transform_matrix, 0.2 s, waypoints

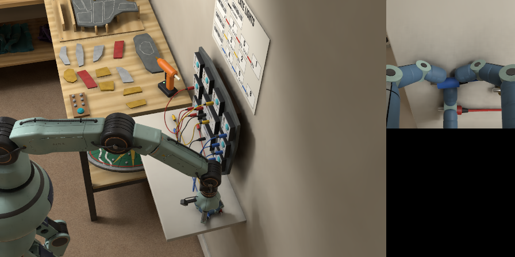R 618 -234 799, 1 0 -100, 51 86 0, 15, tips 0 -15 132, 14 7 132, -15 8 132. Base. Camera 168 -1186 2425, 24 63 -74, 95 -31 5
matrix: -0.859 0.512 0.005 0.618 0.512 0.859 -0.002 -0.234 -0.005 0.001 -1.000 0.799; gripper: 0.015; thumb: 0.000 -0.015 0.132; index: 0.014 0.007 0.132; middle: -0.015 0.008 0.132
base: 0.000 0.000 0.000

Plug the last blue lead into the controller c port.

gripper: 0.000; thumb: 0.000 -0.012 0.131; index: 0.010 0.006 0.130; middle: -0.009 0.005 0.130
